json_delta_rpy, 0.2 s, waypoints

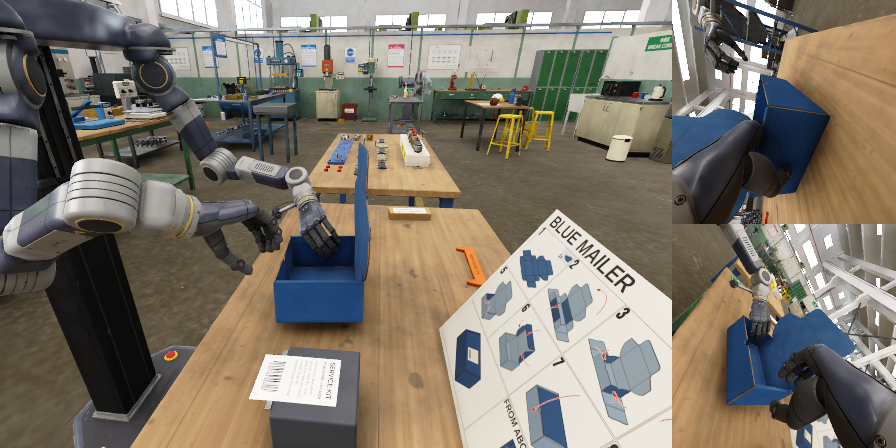R 492 -257 985, 41 19 -89, 32 89 33, 35, tips 15 22 124, 21 72 125, 5 72 125, -13 72 122, -27 74 109. L 572 26 838, 60 -24 -76, 7 97 -25, 3, tips 12 -38 122, 19 -56 126, 3 -56 125, -12 -56 121, -29 -57 109. Base. Camera 681 -725 1262, -11 91 -41, 99 11 0

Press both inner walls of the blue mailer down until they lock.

{"right": {"position": {"x": 2.4, "y": -0.6, "z": -1.1}, "rotation": {"roll": 0.0, "pitch": 0.1, "yaw": 0.0}, "thumb": {"thumb_x": 0.1, "thumb_y": -0.1, "thumb_z": 0.0}, "index": {"index_x": 0.0, "index_y": -0.1, "index_z": 0.0}, "middle": {"middle_x": 0.0, "middle_y": 1.0, "middle_z": 0.0}, "ring": {"ring_x": 0.1, "ring_y": 0.6, "ring_z": 0.0}, "little": {"little_x": -0.1, "little_y": -0.2, "little_z": 0.0}}, "left": {"position": {"x": -0.3, "y": -5.6, "z": -10.8}, "rotation": {"roll": 2.6, "pitch": 1.3, "yaw": -3.6}, "grip": 0.00, "thumb": {"thumb_x": 7.4, "thumb_y": -28.6, "thumb_z": -13.5}, "index": {"index_x": 0.6, "index_y": 19.1, "index_z": -8.3}, "middle": {"middle_x": 0.8, "middle_y": 8.6, "middle_z": -3.8}, "ring": {"ring_x": 0.5, "ring_y": 3.8, "ring_z": -1.4}, "little": {"little_x": 2.1, "little_y": 2.8, "little_z": -0.8}}}
